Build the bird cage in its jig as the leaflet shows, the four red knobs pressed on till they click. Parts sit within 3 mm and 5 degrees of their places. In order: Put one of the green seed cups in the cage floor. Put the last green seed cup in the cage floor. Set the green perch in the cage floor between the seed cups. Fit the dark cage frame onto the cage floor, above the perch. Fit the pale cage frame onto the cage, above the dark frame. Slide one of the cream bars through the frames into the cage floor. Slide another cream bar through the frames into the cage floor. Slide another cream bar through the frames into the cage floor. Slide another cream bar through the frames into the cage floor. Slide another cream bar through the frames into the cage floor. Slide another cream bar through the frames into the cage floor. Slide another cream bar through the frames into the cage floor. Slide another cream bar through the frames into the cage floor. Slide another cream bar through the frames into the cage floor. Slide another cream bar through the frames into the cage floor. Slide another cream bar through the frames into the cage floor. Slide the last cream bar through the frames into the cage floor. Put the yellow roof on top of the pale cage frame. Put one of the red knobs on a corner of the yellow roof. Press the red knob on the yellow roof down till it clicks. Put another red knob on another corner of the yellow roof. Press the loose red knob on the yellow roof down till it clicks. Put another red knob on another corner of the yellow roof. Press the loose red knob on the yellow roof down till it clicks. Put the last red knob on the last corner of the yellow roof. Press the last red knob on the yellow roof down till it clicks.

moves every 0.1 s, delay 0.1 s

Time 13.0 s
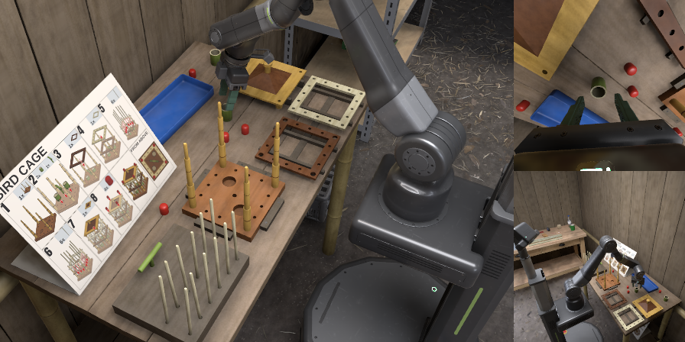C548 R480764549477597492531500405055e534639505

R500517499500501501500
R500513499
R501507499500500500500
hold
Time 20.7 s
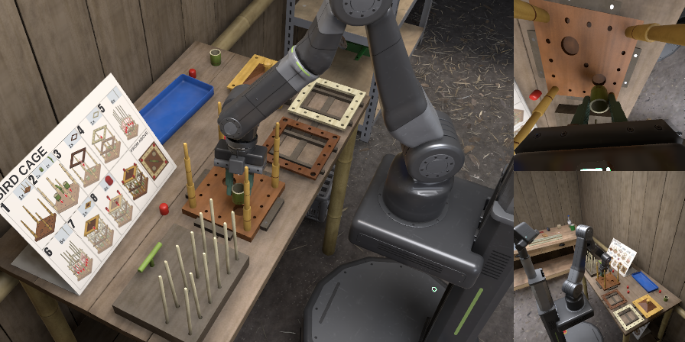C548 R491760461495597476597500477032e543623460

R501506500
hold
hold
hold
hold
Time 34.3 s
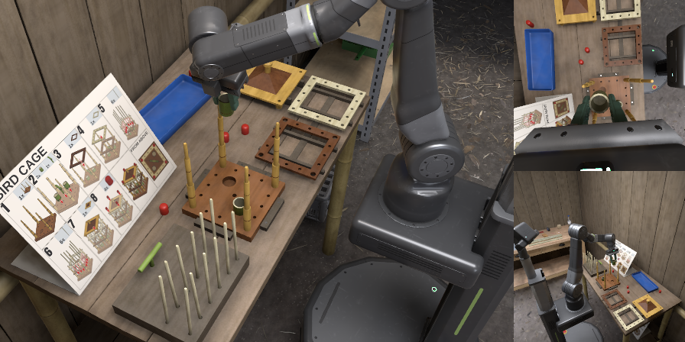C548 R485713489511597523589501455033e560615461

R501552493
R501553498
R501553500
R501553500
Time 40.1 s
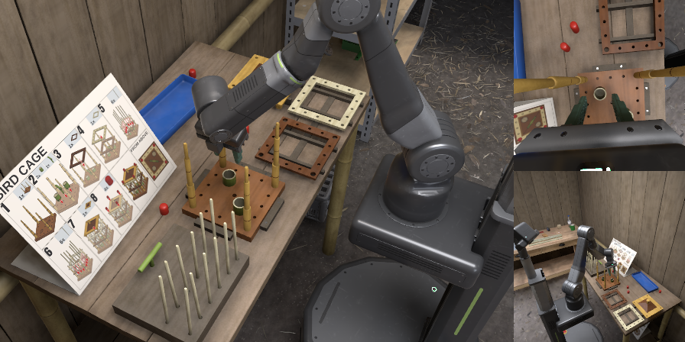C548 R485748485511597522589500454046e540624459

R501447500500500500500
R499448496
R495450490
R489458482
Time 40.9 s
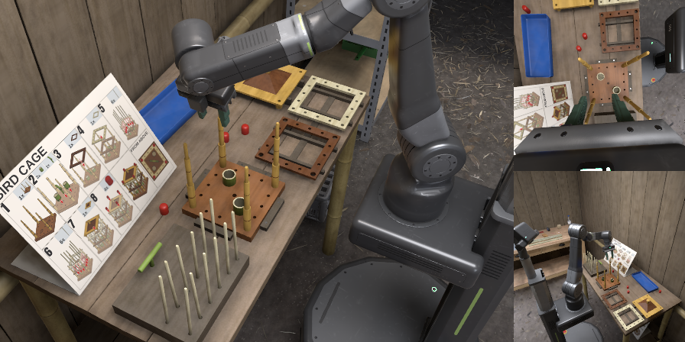C548 R477712473510597521589500454046e555617456

R473516457
R474518457
R474519458498500501500
R474519458
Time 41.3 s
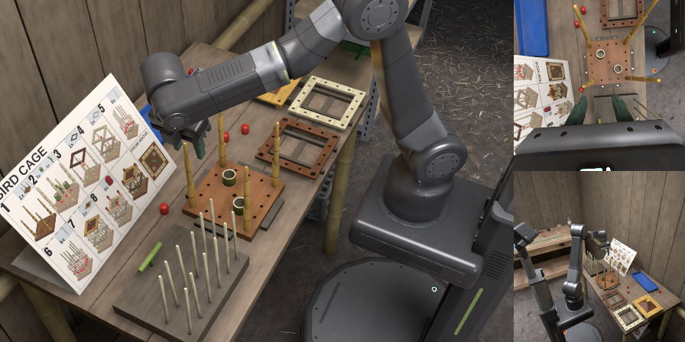C548 R465718454510598520589500454046e544623448

R474519458498500501500
R475521459
R476524461499500502500
R478531465498500502500
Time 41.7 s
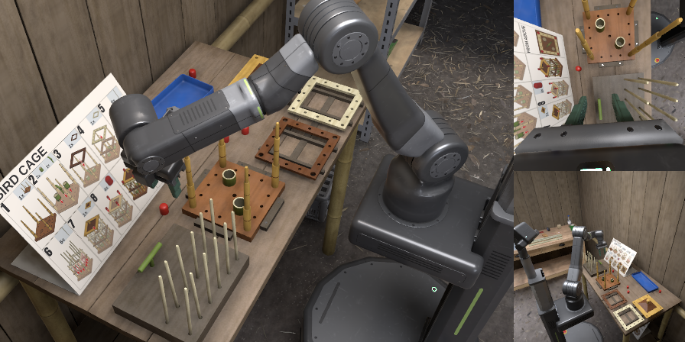C548 R453727435509598518589500454046e532633438

R482538472
R488541480
R493539488
R497531495
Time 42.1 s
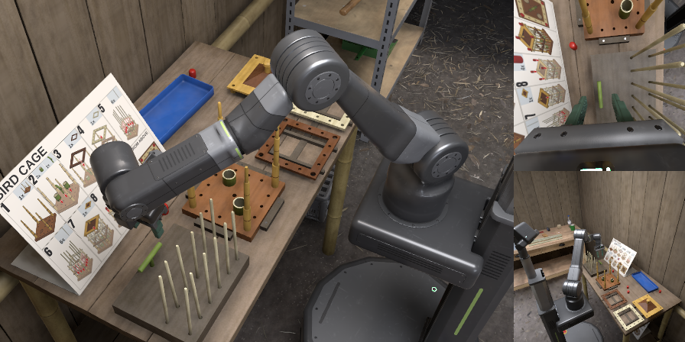C548 R445743422508598516589500454046e522644430

R500520499
R501510500
hold
R501500500
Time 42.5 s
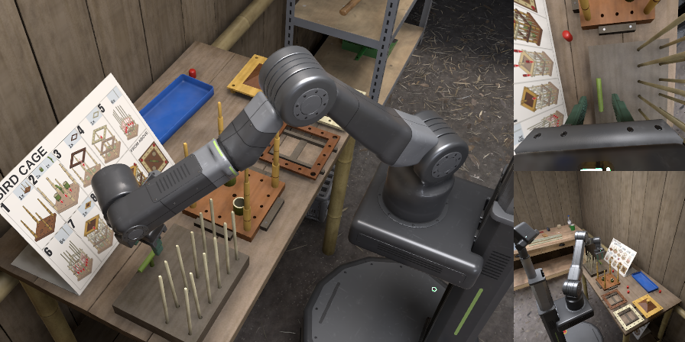C548 R444753421508598516589500454046e518649428

hold
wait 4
R502502501500500500480
R502505501
R501511500
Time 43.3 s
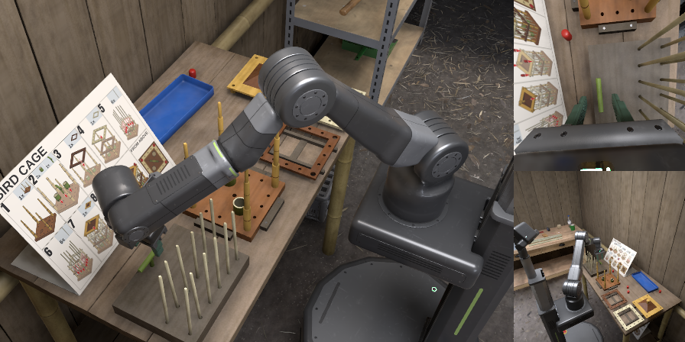C548 R444754421508598516589500454044e518649428

R501516500
R501518500
R502516501
R502512501
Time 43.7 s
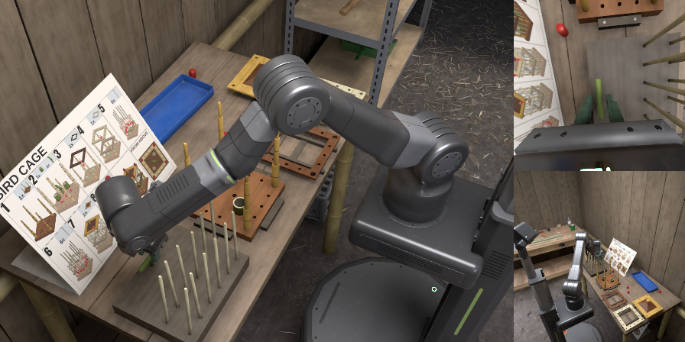C548 R444761421508598516589500454026e516652427

R501507501
R501503500499500500500
hold
hold
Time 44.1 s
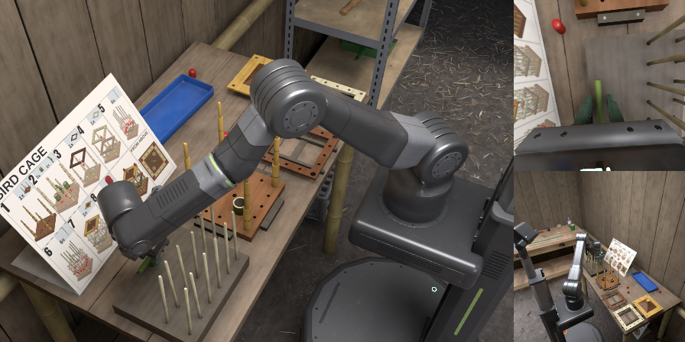C548 R444765421508598515589500454026e514654427

R501499501500500500474
hold
hold
hold
hold
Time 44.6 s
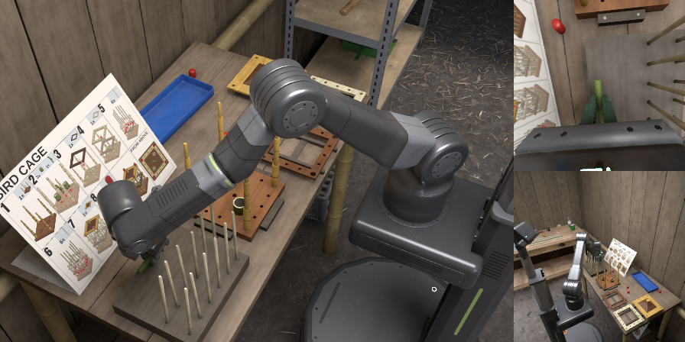C548 R444765421508598515589500454010e514654427

hold
R501498500
R501493500
R502487500
R502479500
R502472501
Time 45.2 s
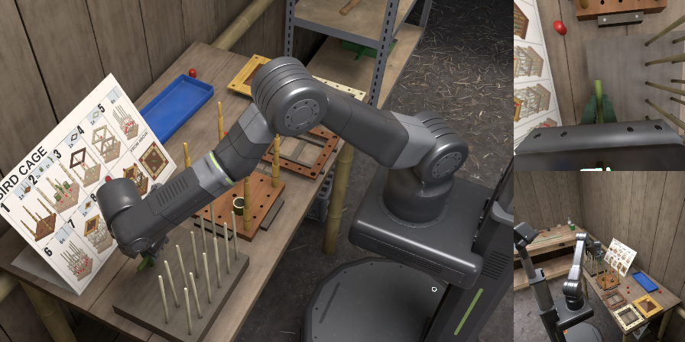C548 R444762421508598515589500454010e515653427

R504463504500501501500
R508459509500504500500
R516461518500508500500
R524469527500511500500
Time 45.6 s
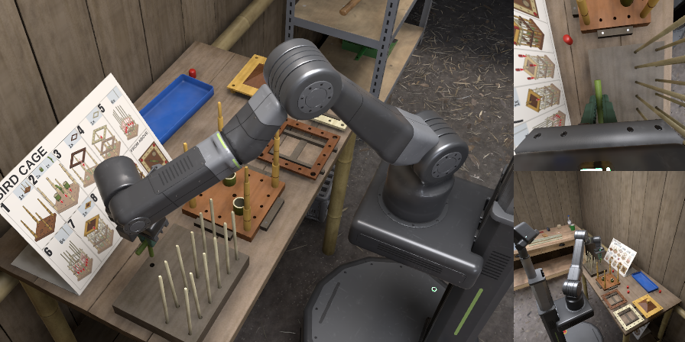C548 R446747422508599515588500452010e521645430

R530479535500514500500
R534489540500517499500
R536494542500518499500
R536496541500518500500
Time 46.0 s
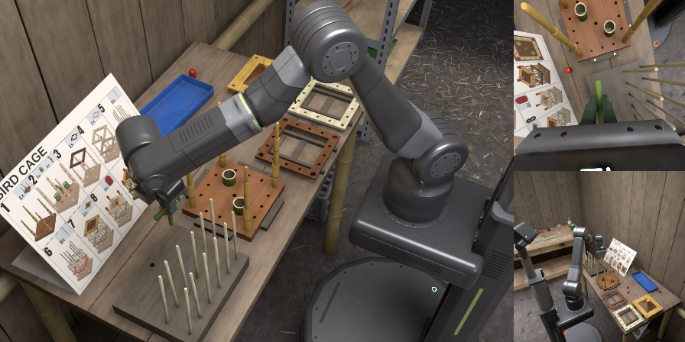C548 R458738437511599513576500435010e531633440

R536497541501517500500
R536497542501517500500
R536499542500518500500
R535504540500517499500
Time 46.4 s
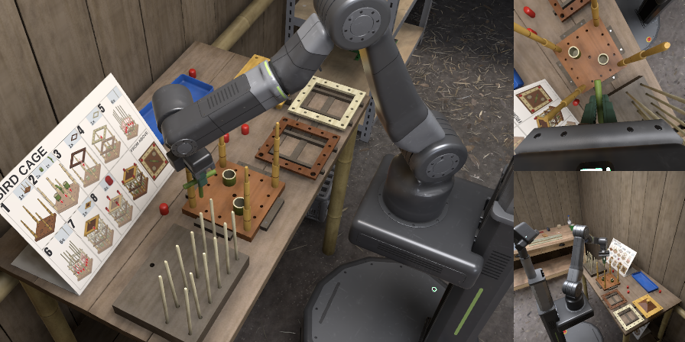C548 R473737455514599510556500417010e540625449

R531515535500515499500
R525526530500513500500
R517533520500509500500
R510534511500504500500
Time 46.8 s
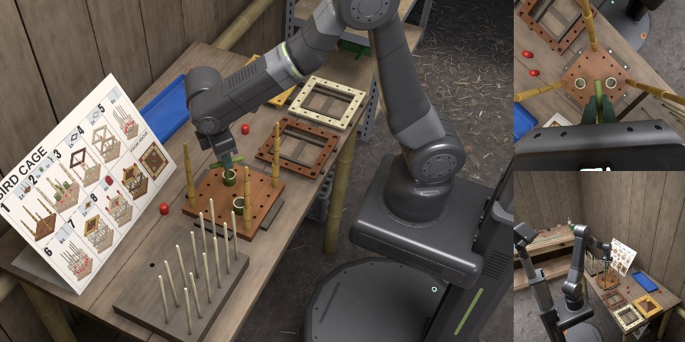C548 R486743471516599505534499406010e544622457

R505526505
R502516502
R501506500
hold
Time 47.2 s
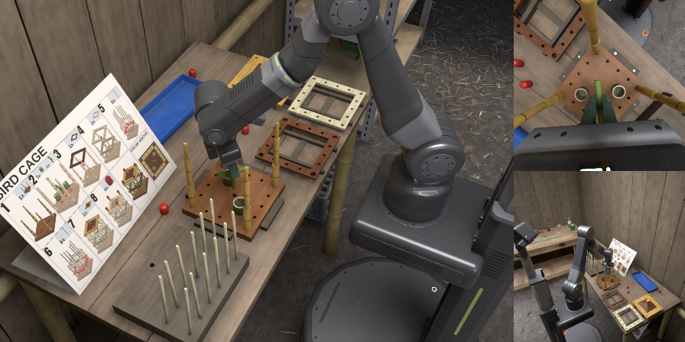C548 R488755474517599505531499405010e537626458

R501499500
R501499500500501500500
hold
hold
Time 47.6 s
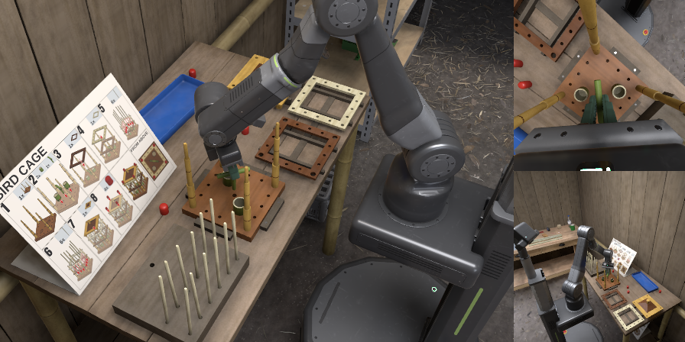C548 R488755474516599505530500405010e537626458

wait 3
R501503500
R501507500
R501510500
R501510500
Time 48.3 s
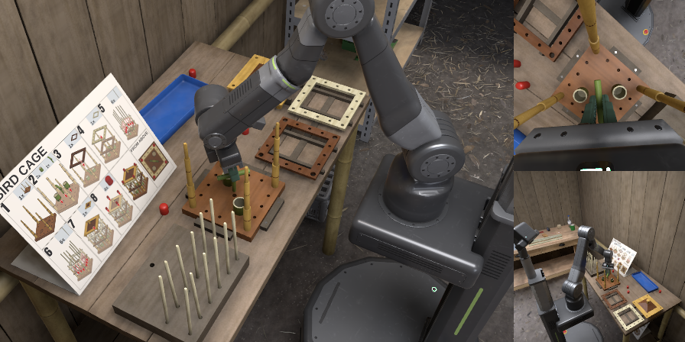C548 R488758474517598505530499405010e535627458

R502508500
R502507500
R501507500
R501507500
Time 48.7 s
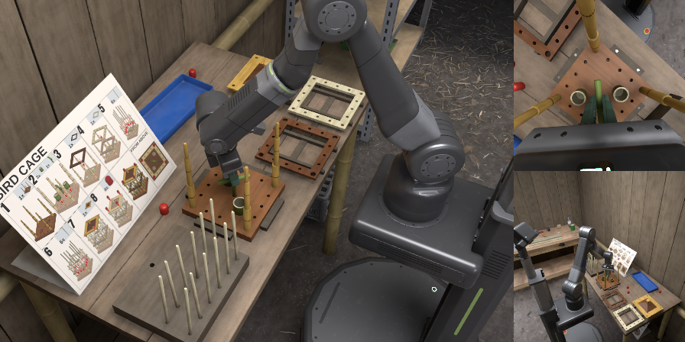C548 R488762474517599505530499405010e533629458

R501507500
R501506500
R501503500
hold
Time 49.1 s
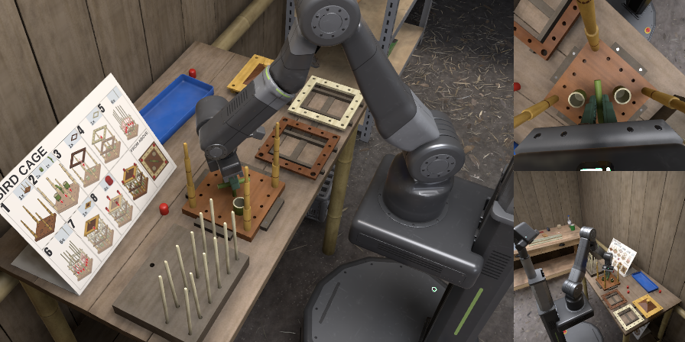C548 R488764474517598505530499405010e530631458

hold
R501500501500500500513
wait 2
R501500500
hold
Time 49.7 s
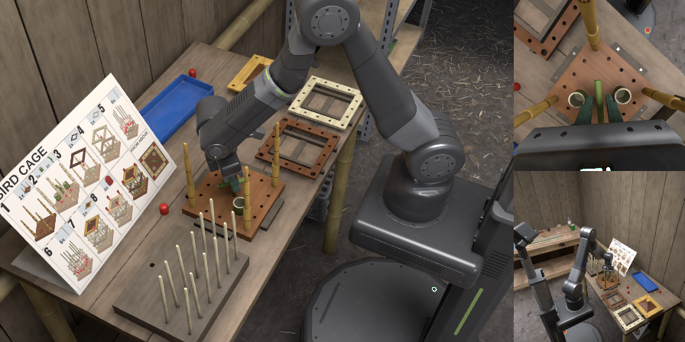C548 R488765474517598505530499405023e530631458

hold
R501496500
R501492500
R501483500
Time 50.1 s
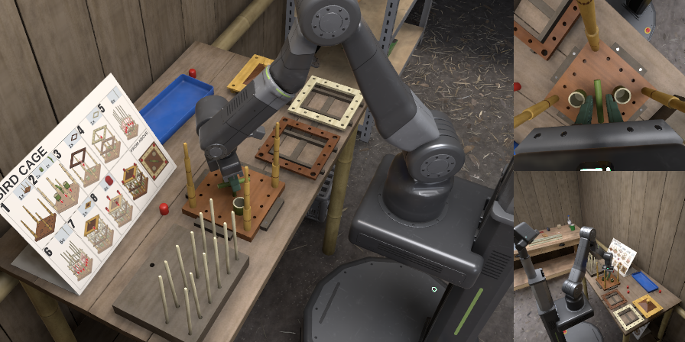C548 R488764474517598505530500405023e530631458

R502472500
R502462501
R503454502500499500500
R505451505500497501500
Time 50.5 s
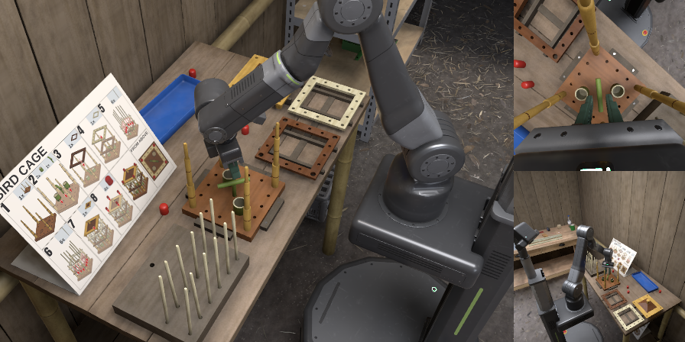C548 R489750474516599505530500405023e539625458

R509453509500496501500
R513463515500493501500
R517478520500491501500
R523493525499488502500
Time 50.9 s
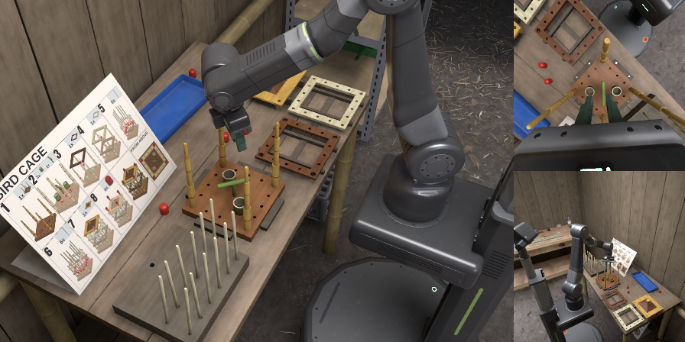C548 R493732479514599506539500408023e554617460

R528506529498485503500
R533513531498484503500
R538515530499484503500
R541515527499484503500
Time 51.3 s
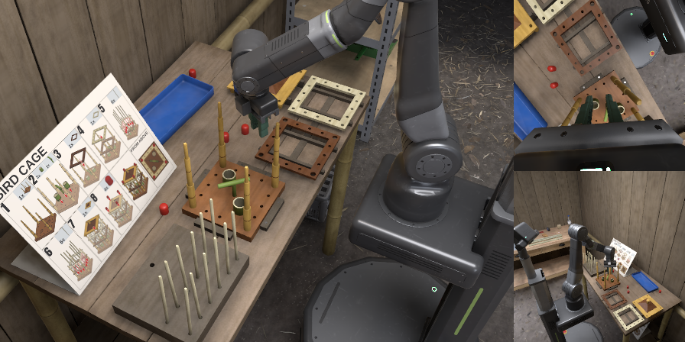C548 R505736491508599505558499419023e563614464

R543514525499485502500
R544514523498485502500
R545514520498486502500
R545513518499486502500
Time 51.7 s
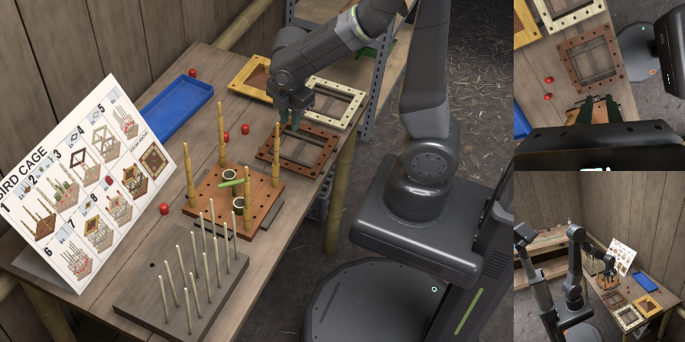C548 R524742502503600503575500434023e571612468

R546513517499486502500
R542517516498488501500
R535525513498491500500
R524531509499493500500
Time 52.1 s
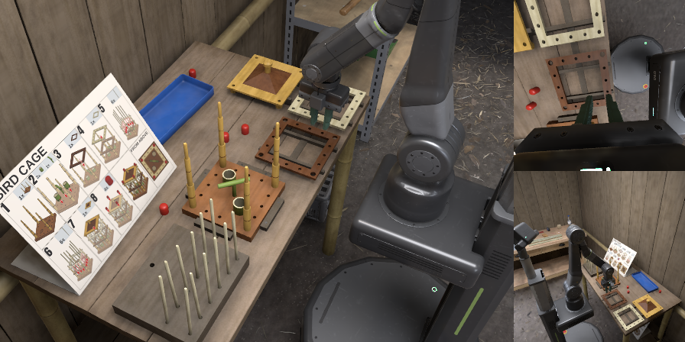C548 R543749510500600501586500450023e576612471

R513534505500496500500
R506529501
R502519500
R501510500
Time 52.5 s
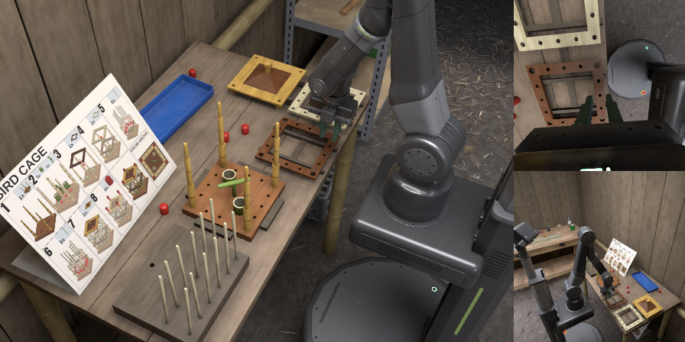C548 R548763511500600500589500454023e563616482

hold
hold
hold
R500500499
